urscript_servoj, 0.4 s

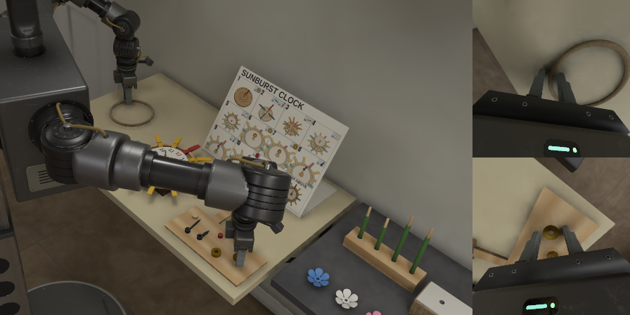R joints 92 41 -124 108 -58 -9 -1, 462 -312 21, 0 0 -100, -42 -91 0, 45. L joints 90 66 -122 102 -59 -6 -62, 414 493 15, 0 0 -100, -11 -99 0, 26. Torso joints 754. Base. Camera -76 -1122 1138, 40 66 -63, 89 -44 10
servoj([1.5988, 0.7159, -2.1568, 1.8826, -1.0188, -0.1496, -0.0234]) # right
rq_move(151) # right
servoj([1.5760, 1.1602, -2.1323, 1.7841, -1.0260, -0.1057, -1.0887]) # left
rq_move(196) # left
set_torso([0.754])
set_base([0.000, 0.000, 0.0000])

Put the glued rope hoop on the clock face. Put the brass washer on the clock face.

servoj([1.5966, 0.7155, -2.1569, 1.8811, -1.0177, -0.1508, -0.0245]) # right
rq_move(202) # right
rq_move(248) # left
set_base([0.000, 0.000, -0.0001])
